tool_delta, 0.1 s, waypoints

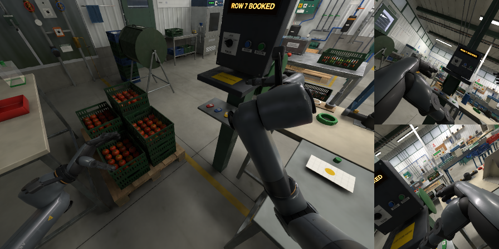R 250 176 402, -13 31 94, 99 -5 15, 96, tips 17 -13 122, 29 106 123, 6 107 125, -18 107 121. L -259 388 295, 98 12 18, 11 41 -90, 96, tips 17 13 122, 29 -106 124, 6 -107 125, -18 -107 121. Base. Camera 1395, 0 67 75, 100 0 0

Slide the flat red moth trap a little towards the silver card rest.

R500500500 B508500427
